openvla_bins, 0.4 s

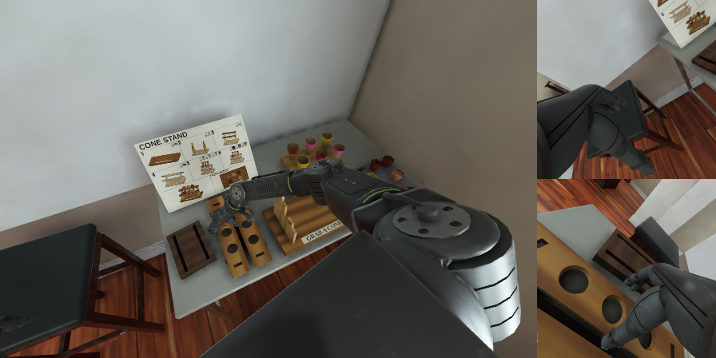R -165 191 786, 0 62 78, -91 33 -26, 77, tips 12 -5 104, 20 84 105, 5 84 105, -8 34 56, -18 33 50. L -471 322 398, 0 62 78, 57 65 -51, 81, tips 13 10 103, 18 -89 104, 3 -89 105, -11 -90 102, -24 -88 86. Base. Head -34 52. Camera 775, 0 -62 -78

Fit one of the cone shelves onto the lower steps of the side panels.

128 133 134 128 127 128 207 128 131 128 128 123 128 128 123 128 128 128 128 128 128 128 128 128 128 128 128 128 255 128 128 128 128 128 128 128 128 128 128 128 128 128 128 128 128 128 128 128 128
